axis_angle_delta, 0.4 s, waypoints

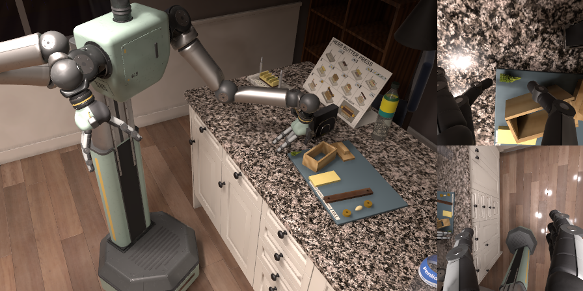R 381 -386 451, 43 8 -90, -38 -89 -26, 126, tips 0 -75 145, 23 74 147, 0 74 147, -23 74 147. L 599 394 71, -13 10 -99, 58 81 0, 60, tips 0 40 145, 23 -102 129, 0 -38 147, -23 -102 129. Base. Camera 1122 -934 1187, -45 63 -63, 81 58 1

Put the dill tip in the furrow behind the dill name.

right position: 0.0 0.0 0.0; index: 0.0 0.0 0.0
left position: 0.5 -0.1 -4.2; rotation: 0.03 0.07 -1.00 2.8; gripper: 6.1; thumb: 0.0 0.0 0.0; index: 0.0 0.0 0.0; middle: 0.0 0.0 0.0; ring: 0.0 0.0 0.1
